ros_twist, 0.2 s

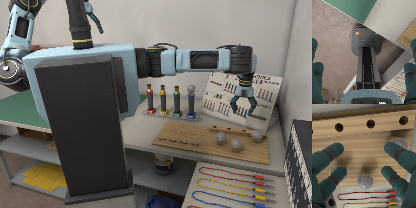R 230 -673 933, 0 0 -100, -58 -81 0, 50, tips 18 -33 131, 19 33 131, -19 33 131, -19 -33 131. L 482 38 1338, 0 0 -100, 0 -100 0, 112, tips 19 66 131, 19 -66 131, -19 -66 131, -19 66 131. Base. Camera -713 -133 1441, 91 -11 -40, -14 -99 -6

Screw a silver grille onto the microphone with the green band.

right_twist: {linear: {x: -0.105, y: -0.071, z: -0.060}, angular: {x: 0.02, y: -0.02, z: 0.72}}
right_gripper: {position: 0.051}
right_thumb: {thumb_x: 0.000, thumb_y: 0.000, thumb_z: 0.000}
right_index: {index_x: 0.000, index_y: 0.000, index_z: 0.000}
right_middle: {middle_x: 0.000, middle_y: 0.000, middle_z: 0.000}
right_ring: {ring_x: 0.000, ring_y: 0.000, ring_z: 0.000}
left_twist: {linear: {x: 0.000, y: 0.000, z: 0.000}, angular: {x: 0.00, y: 0.00, z: 0.00}}
left_gripper: {position: 0.112}
left_thumb: {thumb_x: 0.000, thumb_y: 0.000, thumb_z: 0.000}
left_index: {index_x: 0.000, index_y: 0.000, index_z: 0.000}
left_middle: {middle_x: 0.000, middle_y: 0.000, middle_z: 0.000}
left_ring: {ring_x: 0.000, ring_y: 0.000, ring_z: 0.000}
cmd_vel: {linear: {x: 0.000, y: 0.000}, angular: {z: 0.00}}
